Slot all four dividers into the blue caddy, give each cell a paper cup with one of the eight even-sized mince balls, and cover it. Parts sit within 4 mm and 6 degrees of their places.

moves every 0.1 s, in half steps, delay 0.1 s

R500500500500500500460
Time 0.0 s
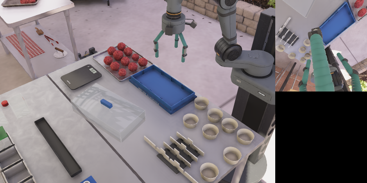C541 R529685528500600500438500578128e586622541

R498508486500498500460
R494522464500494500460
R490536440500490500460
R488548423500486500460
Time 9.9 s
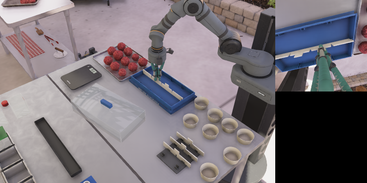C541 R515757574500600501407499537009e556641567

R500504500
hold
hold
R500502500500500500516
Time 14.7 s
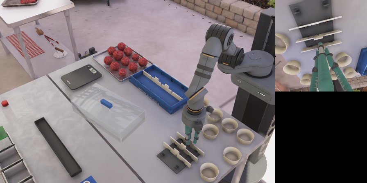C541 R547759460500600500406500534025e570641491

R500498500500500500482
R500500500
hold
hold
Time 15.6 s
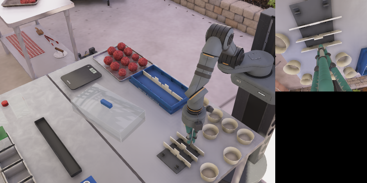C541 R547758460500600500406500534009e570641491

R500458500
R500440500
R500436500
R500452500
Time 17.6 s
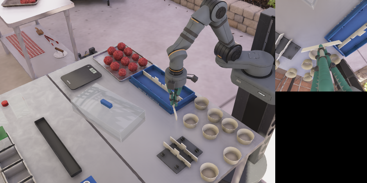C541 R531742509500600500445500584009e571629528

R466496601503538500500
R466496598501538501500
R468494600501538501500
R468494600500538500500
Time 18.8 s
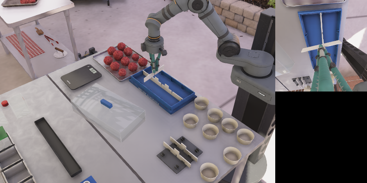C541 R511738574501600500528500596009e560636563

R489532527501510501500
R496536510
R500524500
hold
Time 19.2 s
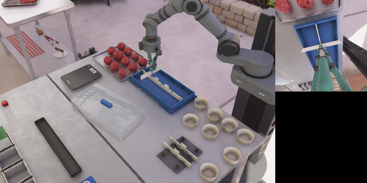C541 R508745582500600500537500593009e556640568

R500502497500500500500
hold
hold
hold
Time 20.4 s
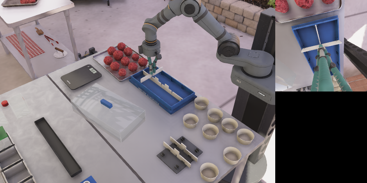C541 R508749582502600503537496593009e554642567

R499514499499500501500
R501518501496500504500
R503520503497500506500e504504518
R503522503498500504500
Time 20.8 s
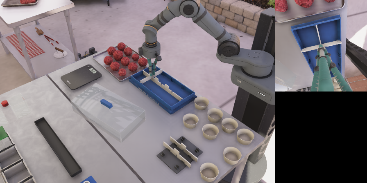C541 R508752582500600501537499593009e553643568

R503522503497500503500
R501514501497500503500
hold
hold
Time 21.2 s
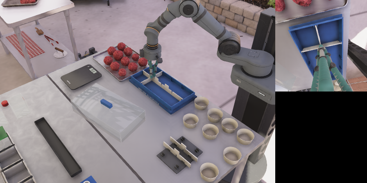C541 R508756582498600500537501593009e553644570

R500500500500500500517
hold
hold
hold
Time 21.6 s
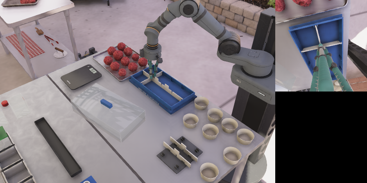C541 R508756582498600500537501593020e553644570

hold
hold
R500496500
R501474499
R500448492500502500500
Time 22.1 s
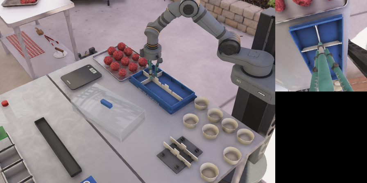C541 R508755582498600500537501593026e554643570

R508440462499512499500
R516450430499524499500
R522472407500532500500
R524488397500534497500
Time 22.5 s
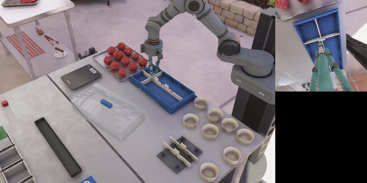C541 R510744574498600500546501589026e559637564

R524496394500534497500
R524498394499536499500
R525498396499536499500
R525498396499536499500
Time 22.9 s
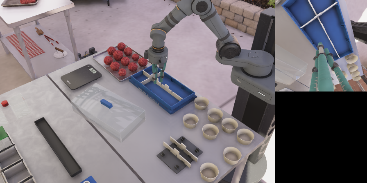C541 R515743551498600500567501574026e562632550

R524498394499536499500
R524498394499536499500
R525498396499536499500
R524496394499536499500
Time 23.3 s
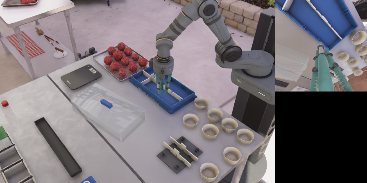C541 R520742528499600500585501553026e565630535

R524496394499536499500
R524498394500536500500
R524498394500536500500
R525498396499536499500
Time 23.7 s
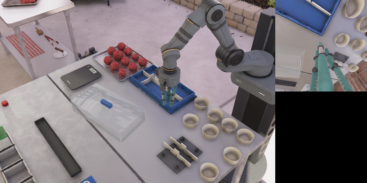C541 R525741505499600500596501528026e568629520

R524498397499536499500
R524498394499536499500
R522496393499536501500e510512441
R524498394499536501500
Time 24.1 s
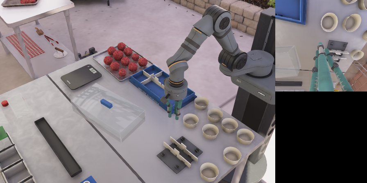C541 R530741482500600500600500501026e570631505

R525498399499536499500
R524500400499534499500
R518510420500526500500
R513522447499518501500
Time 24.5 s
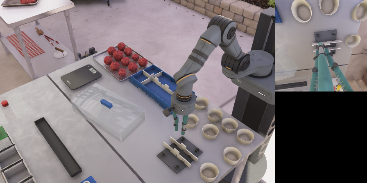C541 R535741459500600500596500474026e572635491

R505534476
R500538494
R500526500
hold
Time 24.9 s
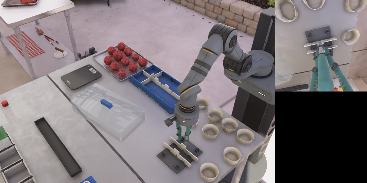C541 R537747451500600500594500466026e571639484

R500498500500500500500
hold
hold
R499522501
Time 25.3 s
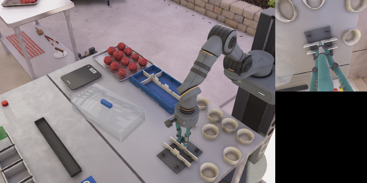C541 R537748451500600500594500466026e571639484

R499540501500502500500
R499546501
R499544501
R499526501
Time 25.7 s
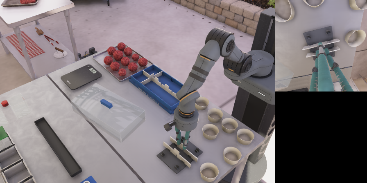C541 R537755451500600500594500465026e568642481

hold
hold
R500500500500500500481
hold
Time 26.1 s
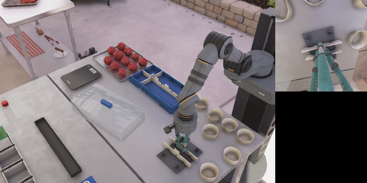C541 R536758452500600500594500465026e567644480

hold
hold
hold
hold
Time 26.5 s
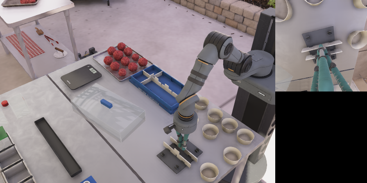C541 R536759452500600500594500465010e567644480

R500494500
R500472500500500500497
R500446500
R501436499
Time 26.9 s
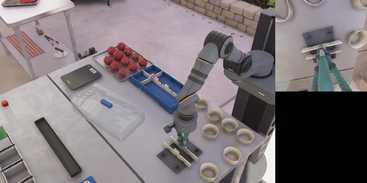C541 R536756452500600500594500465009e568642481

R503442500
R500466500
hold
hold
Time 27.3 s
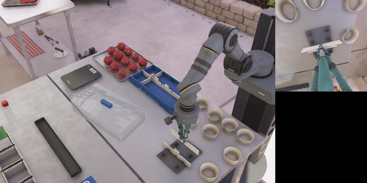C541 R537744452500600500594500465009e572637485

hold
R498498524500490500500
R493496551500480500500
R488494572499472499500
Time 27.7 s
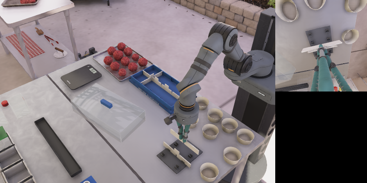C541 R536744453500600500595500468009e572637486

R488494586499468499500
R486496593500464500500
R486494593500464500500
R486494593500464500500
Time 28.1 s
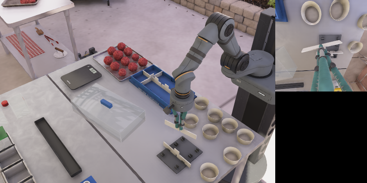C541 R534743471500600500600500491009e571632498

R486494593500464500500
R486494593501464499500
R488494592503462500500
R488496592503462500500
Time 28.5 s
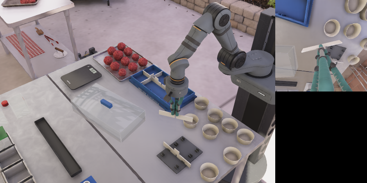C541 R531742492500600499598500519009e570629512

R486496593500464500500
R486494593500464500500
R486494593501464499500
R486494593501464499500e497500564
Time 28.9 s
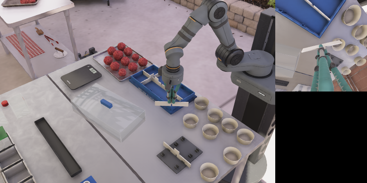C541 R529741512500600499589500546009e570628526

R486496593500464500500
R486496593500464500500
R486494590501464501500
R486494590501462501500
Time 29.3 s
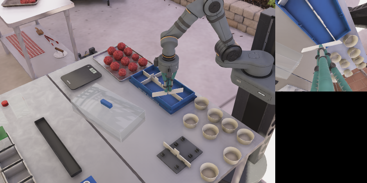C541 R526740533500600499573500568009e570628540

R486494593500462500500
R486496593501464499500
R487498587500466500500
R490508568500472500500
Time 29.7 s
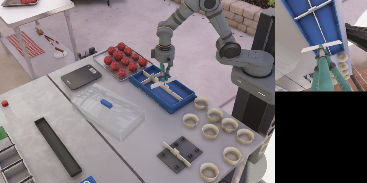C541 R523739556500600500549500587009e569629554

R495520549501480501500
R497532525
R498534507
R500524500
